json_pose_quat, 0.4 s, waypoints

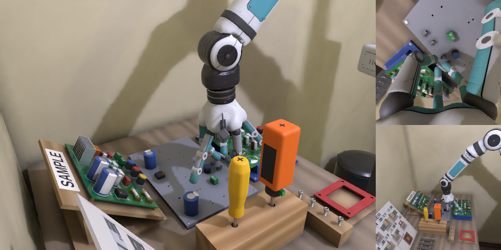R 604 48 39, -8 -3 -100, 35 -94 0, 16, tips 0 -15 145, 107 -35 134, 9 12 146, -11 14 146, -102 -33 138. Base. Camera 790 604 420, -16 -88 -45, -98 19 -3
{"arm": {"position": [0.604, 0.048, 0.039], "rotation": [0.007, 0.983, 0.180, -0.041], "gripper": 0.016, "thumb": [0.000, -0.015, 0.145], "index": [0.107, -0.035, 0.134], "middle": [0.009, 0.012, 0.146], "ring": [-0.011, 0.014, 0.146], "little": [-0.102, -0.033, 0.138]}, "base": [0.000, 0.000, 0.000]}

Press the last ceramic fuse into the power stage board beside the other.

{"arm": {"position": [0.490, 0.039, 0.069], "rotation": [0.007, 0.983, 0.180, -0.042], "gripper": 0.015, "thumb": [0.000, -0.017, 0.145], "index": [0.104, -0.034, 0.137], "middle": [0.008, 0.012, 0.145], "ring": [-0.011, 0.014, 0.145], "little": [-0.107, -0.035, 0.134]}}
